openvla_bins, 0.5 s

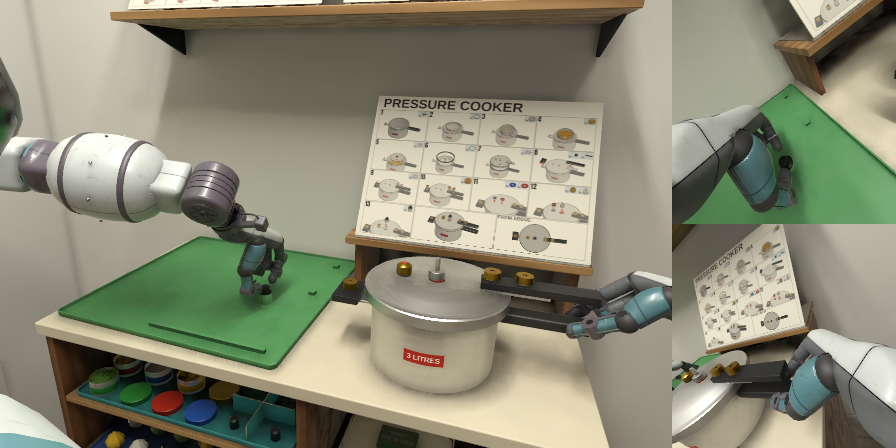R 359 145 671, -78 44 44, 33 -31 89, 12, tips 25 35 154, 23 79 154, 9 55 78. L -146 130 921, -2 95 32, -41 28 -87, 20, tips 24 -30 133, 25 -87 135, 9 -55 93. Base. Camera 455, 1 -95 -32

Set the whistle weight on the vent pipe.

128 128 128 128 128 128 0 128 128 128 128 128 128 128 128 128 128 143 133 128 128 128 42 128 128 128 128 128 128 128 128 128 128 128 128
